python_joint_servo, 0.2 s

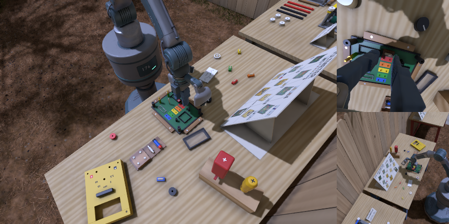R joints 7 35 102 1 40 81, 596 -68 46, 6 0 -100, 100 3 6, 34. Torso joints 100. Base. Camera 969 -352 697, -49 25 -84, 62 78 -13
arm.servo_j([0.123, 0.602, 1.772, 0.015, 0.702, 1.411])
arm.gripper.move(0.034)
torso.move(0.100)
base.move(0.000, 0.000, 0.000)

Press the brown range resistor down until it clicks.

arm.servo_j([0.117, 0.600, 1.764, -0.004, 0.762, 1.421])
